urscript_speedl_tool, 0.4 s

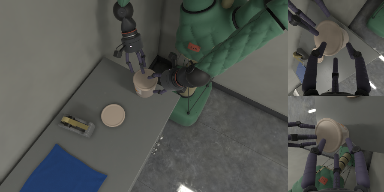R -13 708 447, 25 81 -53, -96 27 -4, 60. L 57 710 376, -49 82 31, 79 27 55, 60. Camera 824, 1 91 41, 100 -1 0

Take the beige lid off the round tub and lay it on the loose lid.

speedl(in_tool([0.014, -0.018, 0.007, 0.01, 0.00, 0.02]), a=5) # right
rq_move(145) # right
speedl(in_tool([0.022, -0.003, 0.006, 0.01, 0.00, 0.01]), a=5) # left
rq_move(145) # left
